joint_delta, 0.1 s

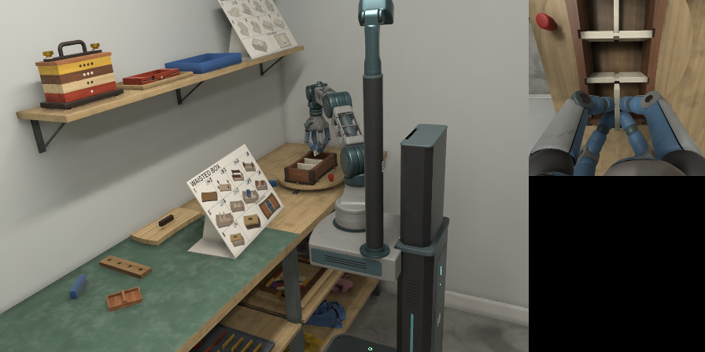R joints 75 -27 45 53 1 83 -2, 440 -529 128, 0 0 -100, 69 -73 0, 12, tips 0 -15 156, 16 0 157, 0 16 157, -15 0 157. Torso joints 577. Base. Camera -485 1410 817, 50 -79 -35, -86 -51 -9

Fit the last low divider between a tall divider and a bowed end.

R504494499512499490503488t500508496i486500493m500485492r515500492 B500500500
